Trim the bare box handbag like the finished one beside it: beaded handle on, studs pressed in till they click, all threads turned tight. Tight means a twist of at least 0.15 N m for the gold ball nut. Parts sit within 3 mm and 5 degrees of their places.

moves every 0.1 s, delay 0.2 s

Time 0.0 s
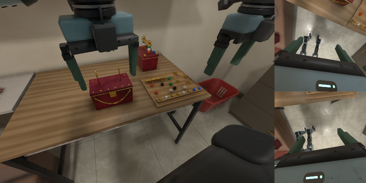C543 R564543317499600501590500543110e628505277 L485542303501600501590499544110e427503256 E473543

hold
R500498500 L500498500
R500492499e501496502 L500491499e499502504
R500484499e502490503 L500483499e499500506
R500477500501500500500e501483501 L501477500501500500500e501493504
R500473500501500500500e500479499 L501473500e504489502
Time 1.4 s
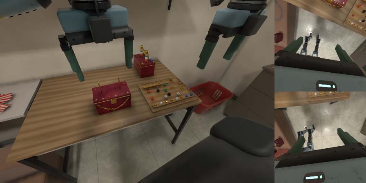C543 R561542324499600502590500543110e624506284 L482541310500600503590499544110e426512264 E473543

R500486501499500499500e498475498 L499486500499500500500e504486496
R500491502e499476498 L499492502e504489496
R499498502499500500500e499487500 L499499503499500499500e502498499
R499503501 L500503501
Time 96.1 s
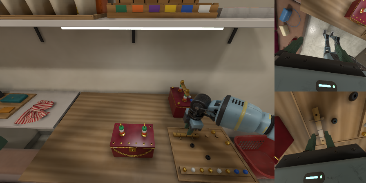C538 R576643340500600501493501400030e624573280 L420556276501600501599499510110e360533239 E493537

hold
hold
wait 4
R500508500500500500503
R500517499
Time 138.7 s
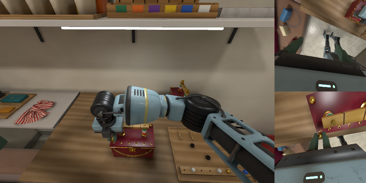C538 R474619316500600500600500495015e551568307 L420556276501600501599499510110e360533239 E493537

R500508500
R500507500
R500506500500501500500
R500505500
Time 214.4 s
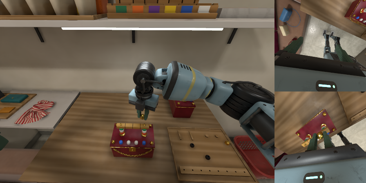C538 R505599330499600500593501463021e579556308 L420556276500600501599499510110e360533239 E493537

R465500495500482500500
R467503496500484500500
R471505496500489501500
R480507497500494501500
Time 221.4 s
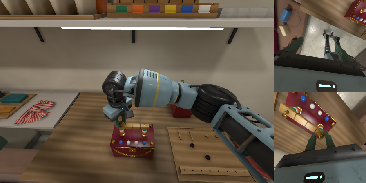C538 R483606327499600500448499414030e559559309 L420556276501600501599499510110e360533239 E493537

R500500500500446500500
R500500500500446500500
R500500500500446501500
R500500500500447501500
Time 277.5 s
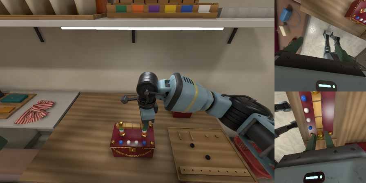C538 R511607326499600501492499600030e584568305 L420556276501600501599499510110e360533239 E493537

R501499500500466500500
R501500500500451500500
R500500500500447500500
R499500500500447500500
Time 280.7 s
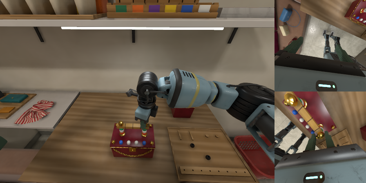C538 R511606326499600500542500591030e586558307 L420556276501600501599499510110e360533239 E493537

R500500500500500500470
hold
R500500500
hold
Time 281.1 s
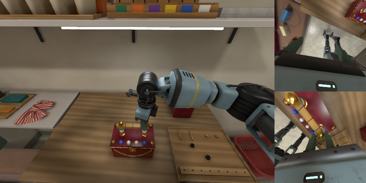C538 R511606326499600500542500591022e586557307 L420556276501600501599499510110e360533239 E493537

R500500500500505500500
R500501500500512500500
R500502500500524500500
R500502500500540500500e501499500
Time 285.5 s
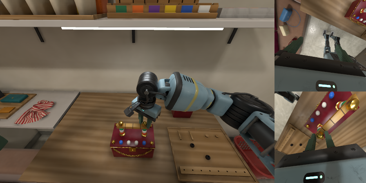C538 R511607326500600500411500545030e585565306 L420556276501600501599499510110e360533239 E493537

R500500500500449501500
R500500500500448500500
R500500500501448500500
R500500500500449500500
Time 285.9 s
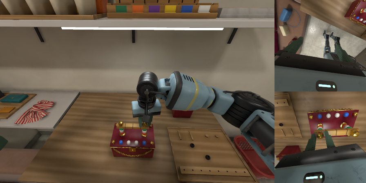C538 R511607326499600500405499469030e585564306 L420556276501600501599499510110e360533239 E493537

R500500500500449500500
R500500500500449501500
R500500500500449501500
R500500500500449500500
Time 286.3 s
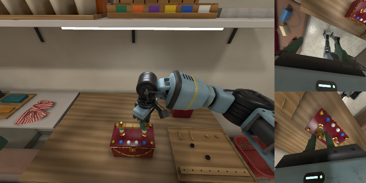C538 R511607326500600500455500411030e586562306 L420556276501600501599499510110e360533239 E493537

R500500500500449500500
R500500500500449500500
R501500500500449500500
R500500500500448500500
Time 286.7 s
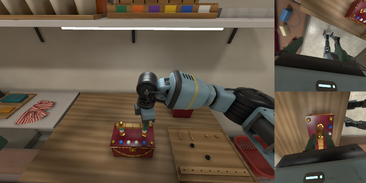C538 R511607326500600500531500405030e586561306 L420556276501600501599499510110e360533239 E493537

R500500500500448501500
R500500500500449501500
R500500500500449500500
R500500500500452500500e500494501
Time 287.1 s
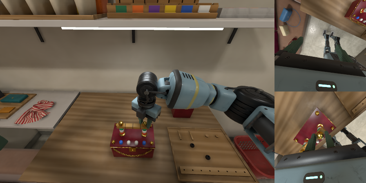C538 R511607326499600500589501455030e586560306 L420556276501600501599499510110e360533239 E493537

R500500500500471500500
R500500500500490500500
hold
hold
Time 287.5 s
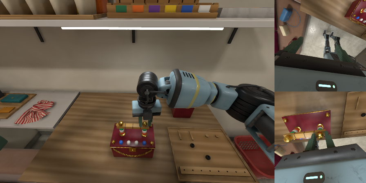C538 R511606326500600500600500508030e586558307 L420556276501600501599499510110e360533239 E493537

R500500501500501500470
hold
R500500500
hold
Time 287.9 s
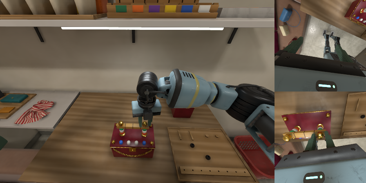C538 R511606326500600500600500509022e586558307 L420556276501600501599499510110e360533239 E493537

R500500500500501500500
R500501500500507500500
R500503500500517500500
R500503500500532500500
R500503500500546500500
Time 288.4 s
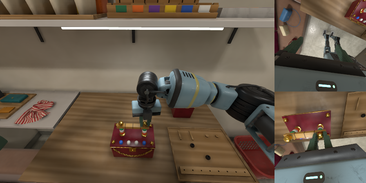C537 R511606326499600500600501500021e586559307 L420556276501600501599499510110e360533239 E493537

R500503500500552500500
R500503500500553500500
R500503500500553499500
R500503500500553499500
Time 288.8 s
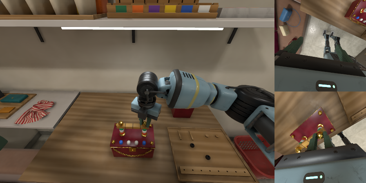C537 R511607326499600500578501437021e586560306 L420556276501600501599499510110e360533239 E493537

R500503500500553500500
R500503500500553500500
R500503500499553500500
R500503500499553500500e500502500
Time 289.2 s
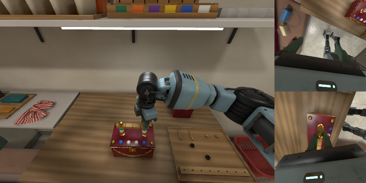C537 R511607326500600501509501400021e586562306 L420556276501600501599499510110e360533239 E493537

R500503500499552500500
R500503500499552500500
R500503500500553500500
R500503500500553500500
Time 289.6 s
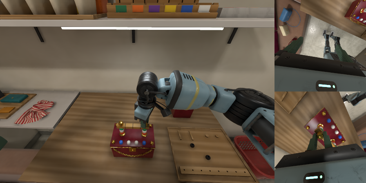C537 R511606326500600501435500424021e586563306 L420556276501600501599499510110e360533239 E493537

R500503500499553500500
R500502500499551500500
R500502500500539500500
R500502500500527500500
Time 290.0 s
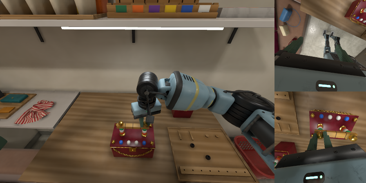C537 R511607326500600500400500493021e585565306 L420556276501600501599499510110e360533239 E493537

R500502500500522500500
R500502500500519500500
R500502500500512500500
hold
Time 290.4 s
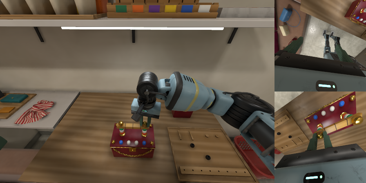C537 R511607326499600501406499533021e585566306 L420556276501600501599499510110e360533239 E493537

hold
R500500500500500500500
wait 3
R500500500500500500529
hold
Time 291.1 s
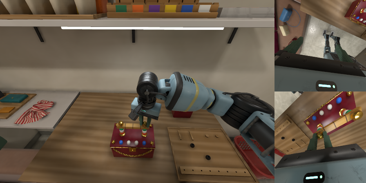C538 R511606326499600501408499539021e585566306 L420556276501600501599499510110e360533239 E493537

hold
hold
R500499500
R500490500500501500500
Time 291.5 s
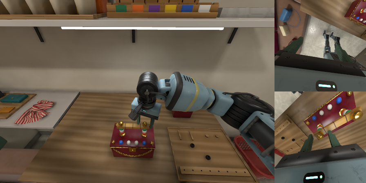C538 R511606326499600501408499539050e585566306 L420556276501600501599499510110e360533239 E493537

R500478500500502500500e501479503
R504471498e505470503
R510469495e511468500
R521475490499500500500e521476495
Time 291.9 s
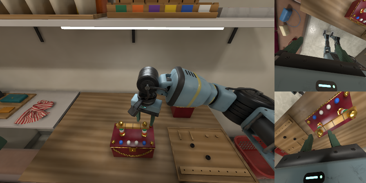C538 R512598325499600501409499540050e586558306 L420556276501600501599499510110e361533239 E493537

R532482485
R540491480
R545495477
R544497478
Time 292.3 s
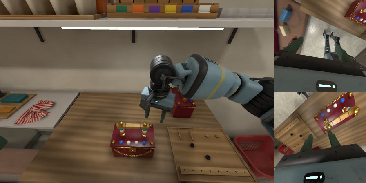C538 R524590319499600501409499540050e599552302 L420556276501600501599499510110e360533239 E493537

R540497480
R533498484
R526498487
R518499491
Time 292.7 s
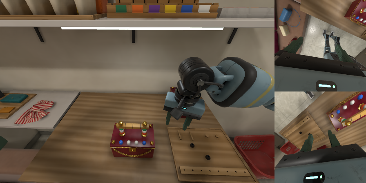C537 R542589310499600501409499540050e616552292 L420556276501600501599499510110e360533239 E493537

R512500494
R506500497
hold
hold
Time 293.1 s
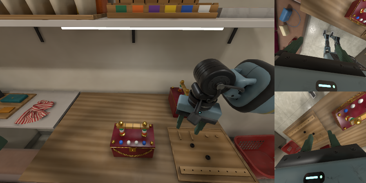C537 R548589307499600501409499540050e621552287 L420556276501600501599499510110e360533239 E493537

hold
hold
hold
hold
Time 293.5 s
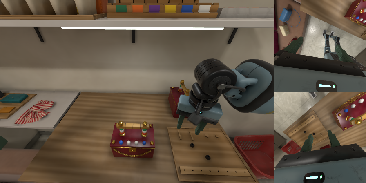C538 R548589307500600500409499540050e621552287 L420556276501600501599499510110e360533239 E493537

hold
hold
hold
hold
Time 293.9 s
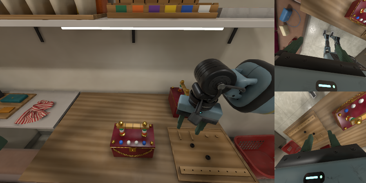C538 R548589307500600500409499540050e621552287 L420556276501600501599499510110e360533239 E493537

done
